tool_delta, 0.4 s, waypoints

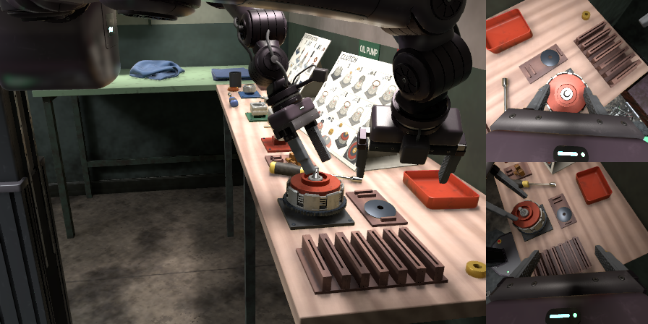R 240 254 617, 12 84 52, 98 0 -22, 110. L 141 306 798, 45 85 -28, -54 1 -84, 66. Base. Camera 388, 0 36 93, 100 1 0

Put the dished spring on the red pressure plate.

R500500500 L488466451502500498500 B500500500
